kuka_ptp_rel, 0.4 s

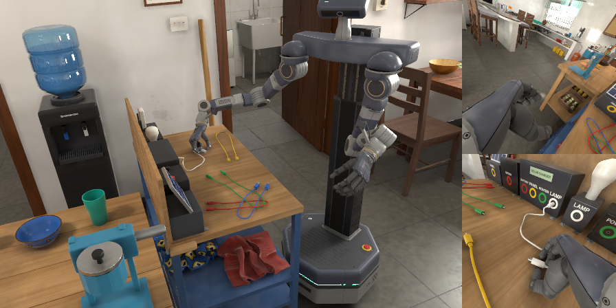R joints 89 51 -73 61 91 -69 -36, 435 -478 -3, -2 44 -90, 100 5 0, 12, tips 18 28 106, 17 66 108, 6 43 74, -10 40 66, -21 39 59. L joints 95 -12 -57 126 32 -73 25, 453 271 149, 58 -58 -57, -71 -70 0, 60, tips 15 -9 125, 21 -84 126, 4 -85 125, -12 -85 122, -28 -87 109. Torso joints 564. Base. Camera 1393 815 815, -58 -67 -46, -73 68 -6

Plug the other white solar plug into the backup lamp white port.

R: PTP_REL {A1 -0.42, A2 0.17, A3 0.16, A4 -0.12, A5 0.01, A6 0.07, A7 0.25}
R: GRIP(3.2)
R: SET_thumb({thumb_x 0.0, thumb_y 2.5, thumb_z -0.1})
R: SET_index({index_x 1.2, index_y -5.9, index_z 0.1})
L: PTP_REL {A1 0.02, A2 0.02, A3 0.03, A4 0.00, A5 0.05, A6 -0.03, A7 -0.01}
